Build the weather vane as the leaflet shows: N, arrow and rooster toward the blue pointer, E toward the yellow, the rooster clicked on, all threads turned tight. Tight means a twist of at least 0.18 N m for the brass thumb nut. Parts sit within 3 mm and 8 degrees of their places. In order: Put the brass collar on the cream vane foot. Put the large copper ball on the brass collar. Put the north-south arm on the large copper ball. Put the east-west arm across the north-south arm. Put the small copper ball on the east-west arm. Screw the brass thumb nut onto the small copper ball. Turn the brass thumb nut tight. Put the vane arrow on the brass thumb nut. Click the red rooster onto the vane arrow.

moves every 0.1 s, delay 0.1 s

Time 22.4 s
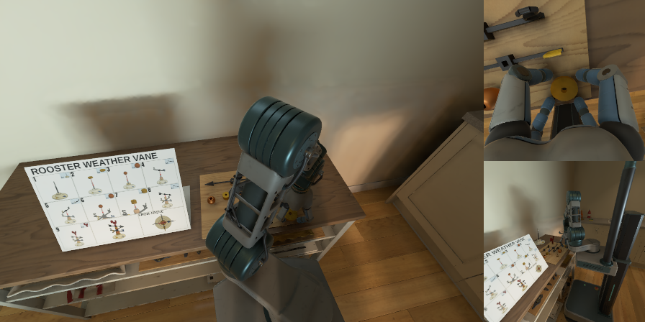C548 R541673340500600500569500427063t500459657i541500657m500541657r459500657e511551306 E487548

hold
hold
R500502500500500500500
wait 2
R500501500t500505500i490500500m500490500r509500500
hold
Rt500505500i495500500m500495500r505500500
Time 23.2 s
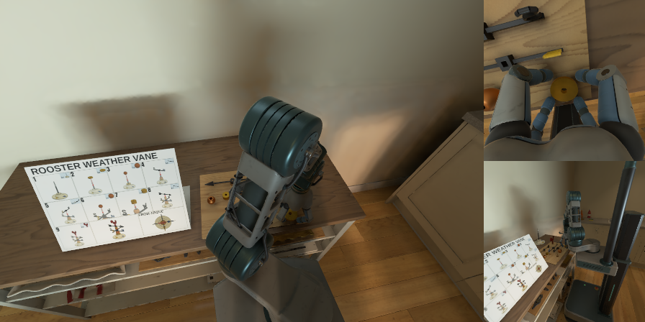C548 R541673340500600500569500427055t500462657i535500657m500536657r464500657e511551306 E487548

R500501500t500505500i496500500m500496500r505500500
Rt500505500i501500500m500501500r499500500
Rt500502499i495500499m500495499r505500499
Rt500504498i490500497m500490497r510500497
Rt500507497i485500495m500485495r514500495
Ri487500495
hold
Rm500488496
Rt500506498
hold
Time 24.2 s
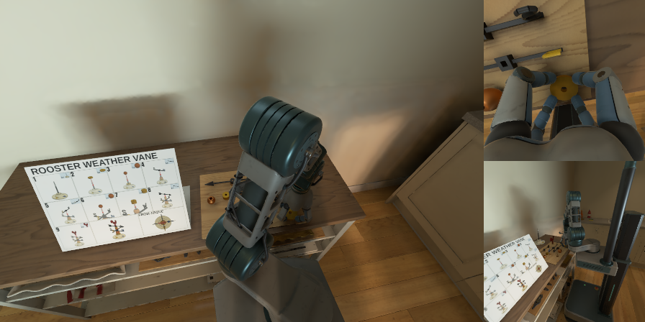C548 R541673340500600500569500427047t500466657i533500657m500533657r467500657e511551306 E487548

R500500500
R500498500
R500493501
R500487501
R497479509501499500500
R494469522502496500500
R491464532504493500500
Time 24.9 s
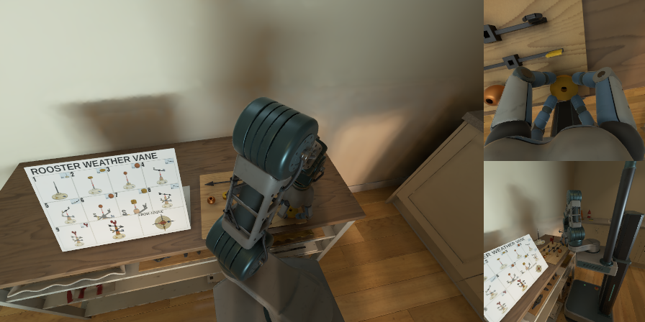C548 R541665343500600501570501428047t500466657i533500657m500533657r467500657e507549302 E487548

R490465538505490499500
R490468541506486499500
R489469543507483499500
R489471543509481498500
R489472543511479497500
